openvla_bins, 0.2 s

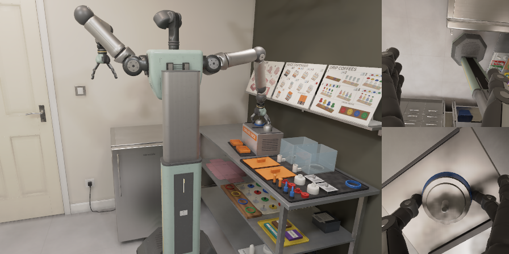R 544 -34 2120, 8 81 58, 94 13 -32, 73, tips 0 -44 145, 23 81 144, 0 47 147, -23 89 140. L -579 -338 1780, -1 96 27, 96 -7 28, 126, tips 0 76 145, 23 -74 147, 0 -74 147, -23 -74 147. Base. Camera 728, 1 -96 -27

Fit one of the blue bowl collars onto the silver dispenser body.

128 128 128 128 128 128 149 128 126 128 128 128 128 128 130 128 128 128 128 128 128 128 128 128 128 255 128 128 128 128 128 128 128 128 128 128 128 128 128 128 128
